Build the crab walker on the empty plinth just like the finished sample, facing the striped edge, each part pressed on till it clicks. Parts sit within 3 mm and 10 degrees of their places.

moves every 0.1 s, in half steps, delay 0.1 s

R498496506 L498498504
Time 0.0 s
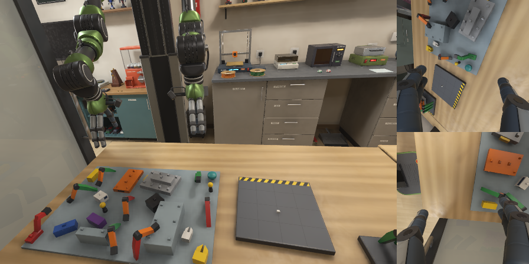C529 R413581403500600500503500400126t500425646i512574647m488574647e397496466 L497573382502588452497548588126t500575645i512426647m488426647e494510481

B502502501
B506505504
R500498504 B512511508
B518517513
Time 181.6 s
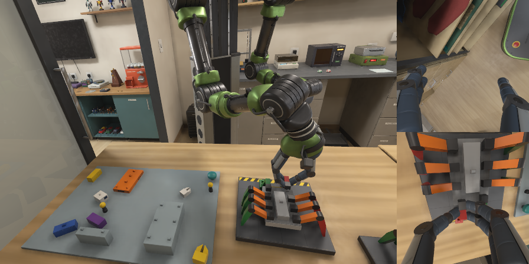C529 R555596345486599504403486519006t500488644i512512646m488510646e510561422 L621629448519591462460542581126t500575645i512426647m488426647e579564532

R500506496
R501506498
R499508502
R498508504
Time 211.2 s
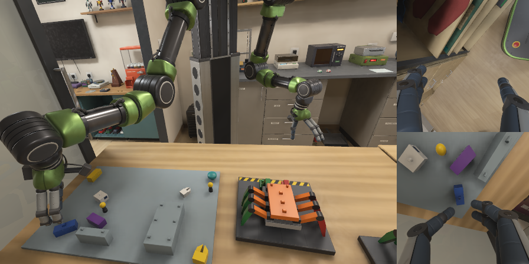C529 R407596328483597484541492409030t500476646i512523646m488523647e465544399 L621629448519591463460542581126t500575645i512426647m488426647e579564532

R500524504
R501514503
R501506503
hold
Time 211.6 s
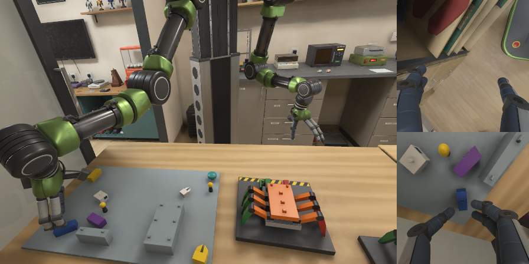C529 R406600329486598489542495409030t500476646i512523646m488523647e462540395 L621629448519591463460542581126t500575645i512426647m488426647e579564532

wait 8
R503498503
hold
hold
hold
R502510501
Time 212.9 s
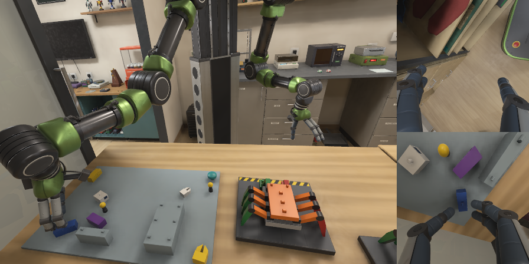C529 R407600329486598488542495409030t500476646i512523646m488523647e462540395 L621629448519591463460542581126t500575645i512426647m488426647e579564532

R502524501
R501536503
R501538503t500505500i500497500m500496500
R501534503t500506500i500496500m500495500
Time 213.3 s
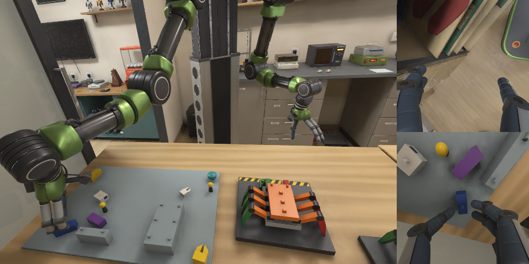C529 R407603329486598488542495409030t500476646i512523646m488523647e462540395 L621629448519591463460542581126t500575645i512426647m488426647e579564532

R501526503i500496500m500495500
R501516503t500506500i500496500m500495500
Rt500506500i500496500m500495500
Rt500501500i500496501m500499500
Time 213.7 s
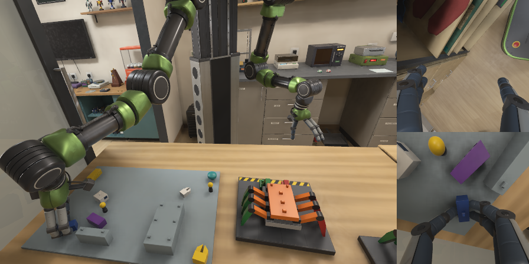C529 R407608329486598488542495409020t500482646i512519646m488518647e462539394 L621629448519591463460542581126t500575645i512426647m488426647e579564532

Rt500507497i500496499m500494498
Rt500521490i500486494m500484493
Rt500532481i500476488m500474488
Rt500534479i500473487m500472487
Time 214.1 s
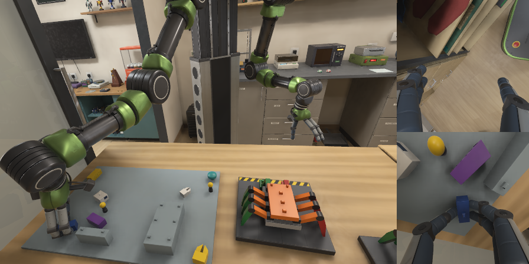C529 R407609329486598488541495409016t500484645i512517647m488517647e462539394 L621629448519591463460542581126t500575645i512426647m488426647e579564532

Rm500472487
R501494503
R501486503t500532481
R499472502i500473487m500472486
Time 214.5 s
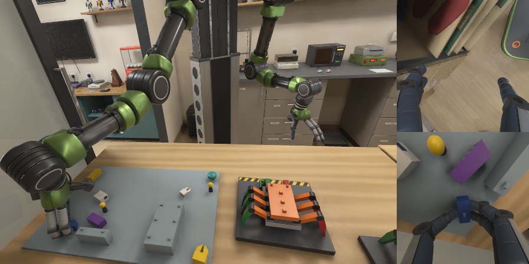C529 R407609329486598488542495409014t500486644i512517646m488517646e462539394 L621629448519591463460542581126t500575645i512426647m488426647e579564532

R499462502
R501466503
R501478503
hold
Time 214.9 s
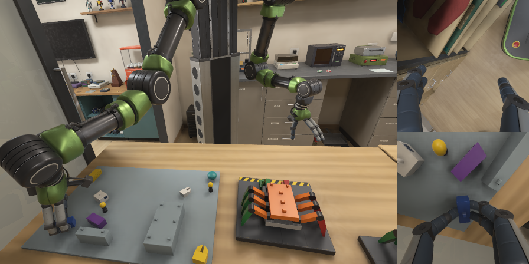C529 R407605328486598488542495409014t500486644i512517646m488517646e462540395 L621629448519591463460542581126t500575645i512426647m488426647e579564532

hold
hold
hold
R503472503497498501500
R507446503494496504500
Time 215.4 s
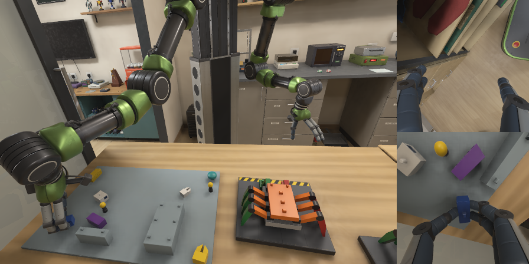C529 R407604328486598488542495409014t500486644i512517646m488517646e462540395 L621629448519591463460542581126t500575645i512426647m488426647e579564532

R532420503485484511500
R559406504478470515500
R592410502481452514500
R617424502489440511500
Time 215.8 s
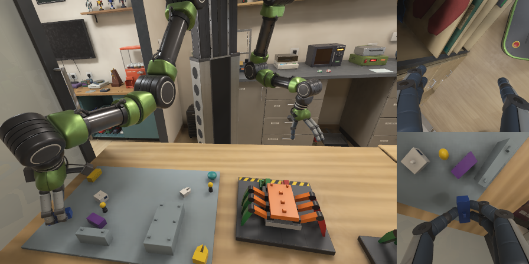C529 R410594328483597481548491413014t500486644i512517646m488517646e467546400 L621629448519591463460542581126t500575645i512426647m488426647e579564532

R633444500499430506500
R640460499506426502500
R640472497511424500500
R640480497514424497500t500531482i500473486m500471486
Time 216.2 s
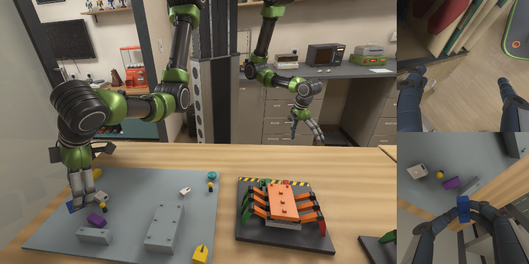C529 R429584327487595473575491435014t500486644i512517646m488517646e477555408 L621629448519591463460542581126t500575645i512426647m488426647e579564532

R641486495516424498500
R641490495516424498500
R641494495514424497500
R641494495510424498500
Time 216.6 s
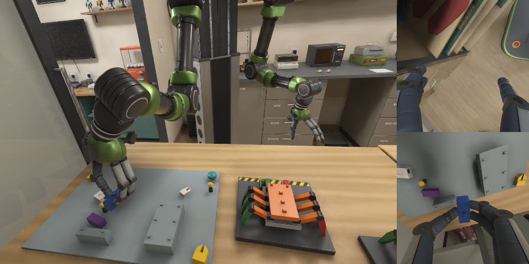C529 R451581326499597478595494470014t500486644i512517646m488517646e485558412 L621629448519591463460542581126t500575645i512426647m488426647e579564532

R643498496505424498500
R643498496503424499500
R643498496501424498500
R643498496501424498500
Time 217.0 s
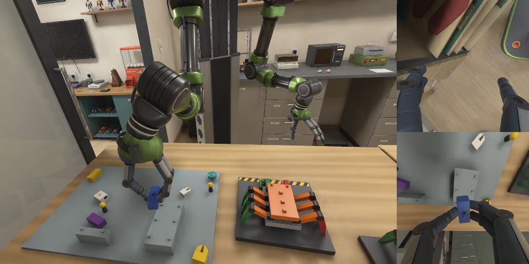C529 R474581325507598484599494510014t500486644i512517646m488517646e492560415 L621629448519591463460542581126t500575645i512426647m488426647e579564532

R644498494501424498500
R644498494501424498500
R644498494499422497500
R644498494499422497500
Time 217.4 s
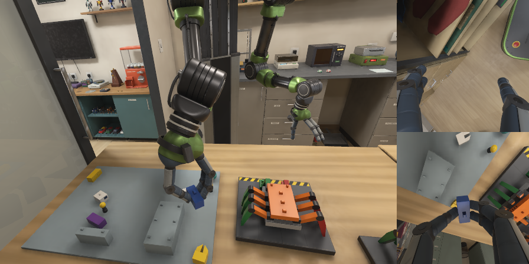C529 R497581324513599489587494549014t500486644i512517646m488517646e498561417 L621629448519591463460542581126t500575645i512426647m488426647e579564532

R644500494499424497500
R644500494501424498500
R644502494501424498500
R641502495501424498500
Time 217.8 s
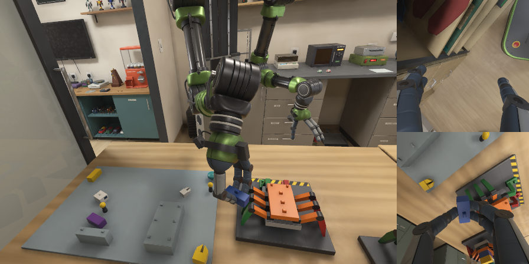C529 R519581322517598496559493580014t500486644i512517646m488517646e503560416 L621629448519591463460542581126t500575645i512426647m488426647e579564532

R622512495501436498500
R595520497498450499500
R559528499498468499500
R530530500
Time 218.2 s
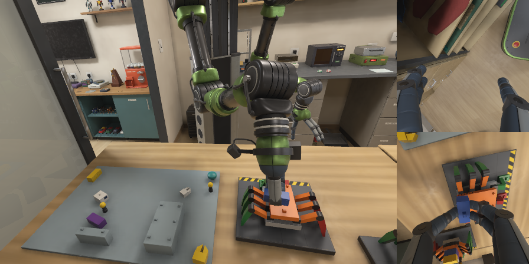C529 R539583321517598503526492596014t500486644i512517646m488517646e509558413 L621629448519591463460542581126t500575645i512426647m488426647e579564532

R513524501
R504516502
R499508502
R499504502
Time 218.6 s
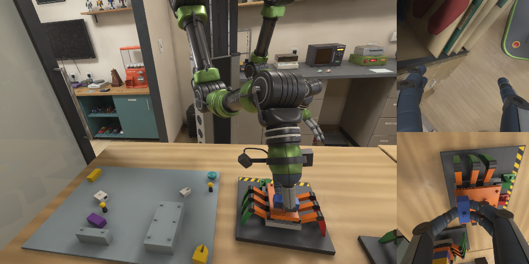C529 R543587321517598504519493598014t500486644i512517646m488517646e509558413 L621629448519591462460542581126t500575645i512426647m488426647e579564532

hold
hold
Rt500530483i500472486
hold
hold
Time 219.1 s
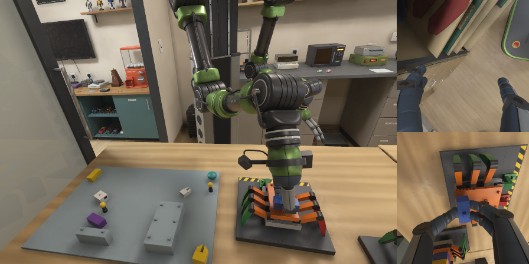C529 R543588321517598504519493598014t500486644i512517646m488517646e509558414 L621629448519591462460542581126t500575645i512426647m488426647e579564532

hold
hold
R497498501
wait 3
R496500500501500498500
R494502498
R494506498499500497500
R498506499
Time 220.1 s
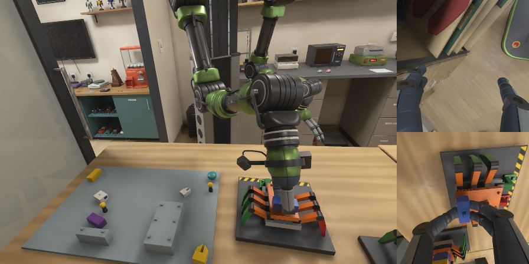C529 R543588321518598504519493598014t500486644i512517646m488517646e509558414 L621629448519591462460542581126t500575645i512426647m488426647e579564532

R502508501
R504508502
R504508502
R501508503
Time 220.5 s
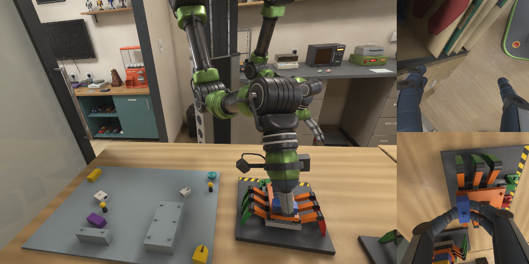C529 R543590320519598504519493598014t500486644i512517646m488517646e509558414 L621629448519591462460542581126t500575645i512426647m488426647e579564532

hold
hold
hold
hold
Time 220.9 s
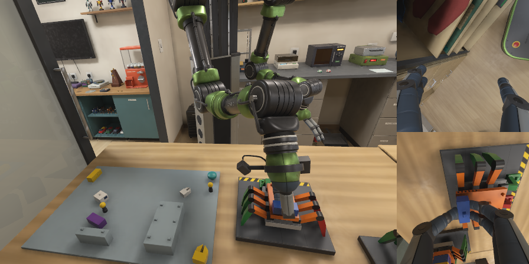C529 R543591320519598504519493598014t500486644i512517646m488517646e509558414 L621629448519591463460542581126t500575645i512426647m488426647e579564532

R499508502
R499518502
R501524503
R501528503
R501528503
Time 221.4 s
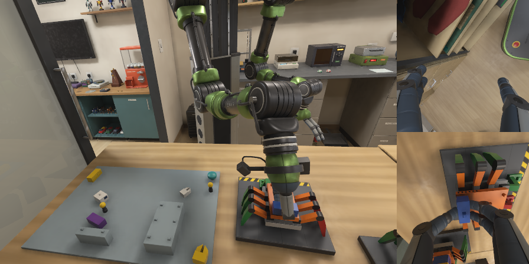C529 R543591320519598503519493598014t500486644i512517646m488517646e508558414 L621629448519591462460542581126t500575645i512426647m488426647e579564532

R501526503t500532480i500474488m500473487
R499512502
R497500503
R497494503
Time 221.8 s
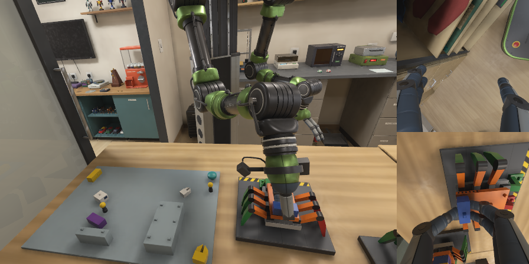C529 R543592320519598503519494598014t500486644i512517646m488517646e509558414 L621629449519591462460542581126t500575645i512426647m488426647e579564532

R497490503
hold
hold
hold
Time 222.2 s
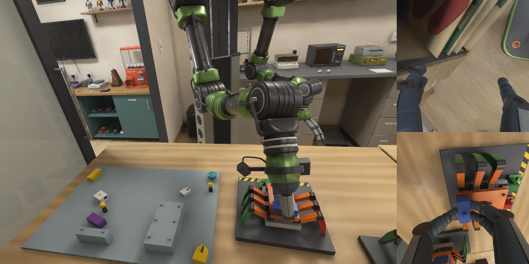C529 R543591320519598504519493598014t500486644i512518646m488517646e509559414 L621629448519591463459542581126t500575645i512426647m488426647e579564532

R499496502500500500500t500525487i500479492m500478491
R499498502t500509497i500493498m500492498
Rt500499500i500501500m500501500
Rt500498500i500502500m500502500
Rt500497499i500503499m500503499
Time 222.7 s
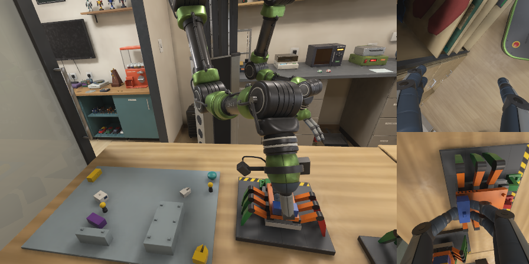C529 R543591320519598504519493598018t500484645i512519647m488519647e509558414 L621629448519591462460542581126t500575645i512426647m488426647e579564532

R499498502
R499492502i500502500
R501484503t500498500i500500501m500501500
R501474503t500497501i500500501
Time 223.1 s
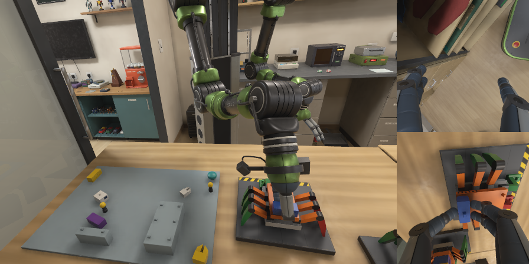C529 R543591320519598504519493598022t500482644i512522646m488521646e509558414 L621629448519591463460542581126t500575645i512426647m488426647e579564532

R495466507t500500502i500497501m500498501
R469456528501502503500i500496500m500497501
R437450556501504507500t500499501i500499500m500499501
R406460584502508512500t500506498i500494498m500495499
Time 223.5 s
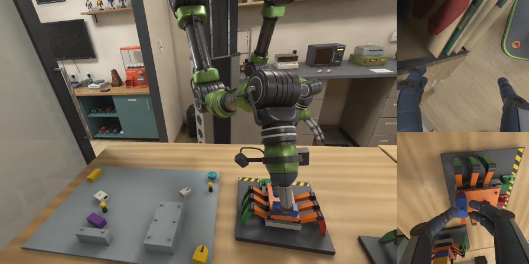C529 R541585322518598504519493598021t500481645i512519647m488520647e508558414 L621629448519591463460542581126t500575645i512426647m488426647e579564532

R386474604501510513500t500501500i500499500m500498500
R373488615502510516500
R369500618504510517500t500498501
R370518616506510518500
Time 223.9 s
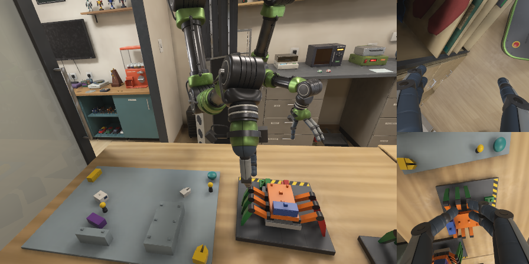C529 R524581338511599503525494597018t500482645i512517647m488517647e503564425 L621629448519591462460542581126t500575645i512426647m488426647e579564532

R379536609504510517500
R407558586503508514500
R441570557
R470566531502502505500
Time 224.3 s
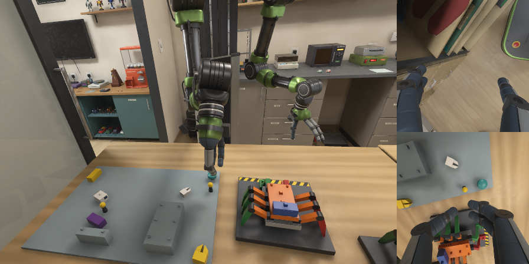C529 R506587353504600504530495595019t500482645i512518647m488518647e496568442 L621629448519591462460542581126t500575645i512426647m488426647e579564532

R486554513
R493534506
R497522503
hold
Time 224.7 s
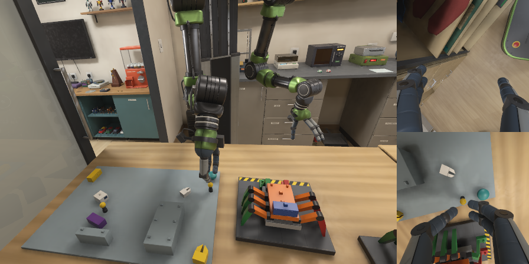C529 R503596356502600505530494595019t500482645i512518647m488518647e495569449 L621629448519591463460542581126t500575645i512426647m488426647e579564532

hold
hold
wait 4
R501514503
R501528503499502502500
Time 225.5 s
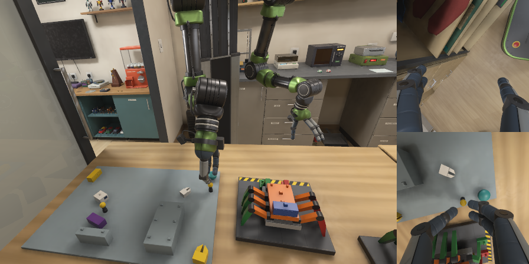C529 R503597356502600505530494595019t500482645i512518647m488518647e495569450 L621629448519591463460542581126t500575645i512426647m488426647e579564532

R501542503
R500544500t500504500i500496500m500495500
R499538502t500505500i500495500
R499528502t500505500i500495500m500495500
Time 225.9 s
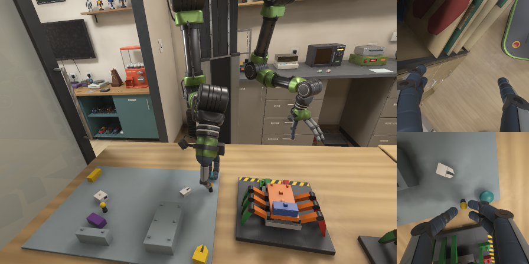C529 R504602356501600505531495595018t500482645i512517647m488517647e495569451 L621629448519591463460542581126t500575645i512426647m488426647e579564532

R499518502t500505500i500495500m500494500
Rt500505500i500495500m500495500
Rt500501500i500499500m500499500
Rt500503498i500497498m500497498
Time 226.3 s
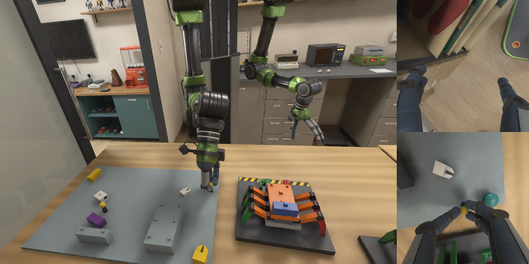C529 R503605355501600505531495595007t500488646i512512647m488511647e495569452 L621629448519591462460542581126t500575645i512426647m488426647e579564532

Rt500506497i500495497m500495497
Rt500509496i500493497m500493497
Rt500508497
Rm500494498
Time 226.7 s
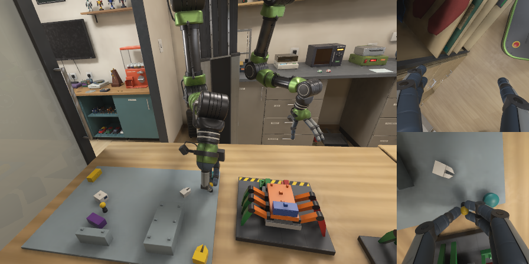C529 R503606355501600505531495595006t500489645i512512646m488511646e495569452 L621629448519591462460542581126t500575645i512426647m488426647e579564532

R499494502
R499488502
R499474502
R499464502
R499468502
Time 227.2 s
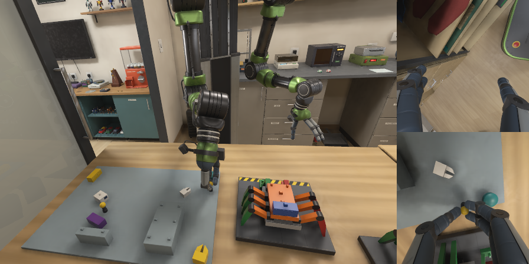C529 R503604355501600505531495595006t500489645i512512646m488511646e495569452 L621629448519591463460542581126t500575645i512426647m488426647e579564532

hold
hold
hold
hold
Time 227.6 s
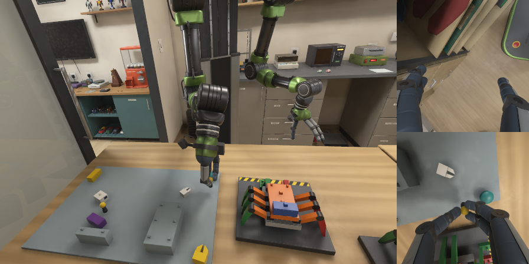C529 R503601356501600505531495595006t500489645i512512646m488511646e495569451 L621629448519591462460542581126t500575645i512426647m488426647e579564532

R501474503
R504446500
R520406493500502500500
R543380486501504498500
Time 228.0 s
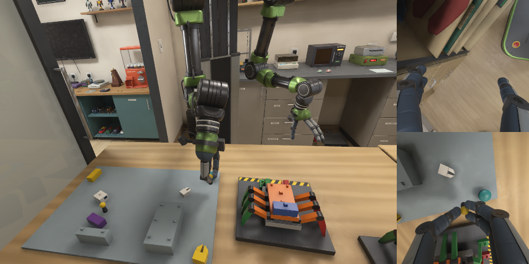C529 R504596355501600505531495595006t500489645i512512646m488511646e495569450 L621629448519591462460542581126t500575645i512426647m488426647e579564532

R581388474503506499500
R614412462503510499500
R642448452503512497500
R657472447503514497500
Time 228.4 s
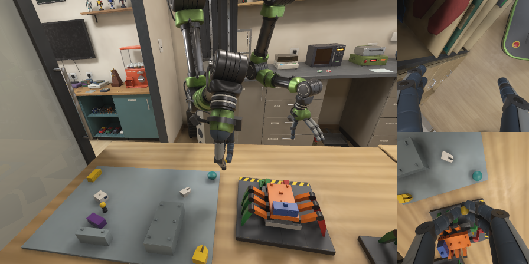C529 R516580351502600505535494594005t500489645i512512646m488511646e499567438 L621629448519591463460542581126t500575645i512426647m488426647e579564532

R664488448503514497500
R659496448503514497500
R635510458501512498500
R603522468501510498500
